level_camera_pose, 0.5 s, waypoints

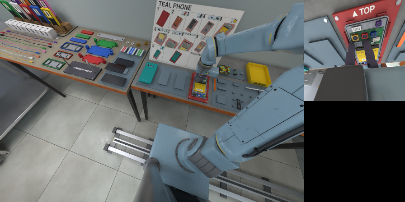R 261 460 389, -1 100 0, 95 1 -31, 21. Base. Camera 1310, 0 89 46, 100 0 0
R565615347499600500595501469021 B500500500

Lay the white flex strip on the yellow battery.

R580608344501600501581499442011
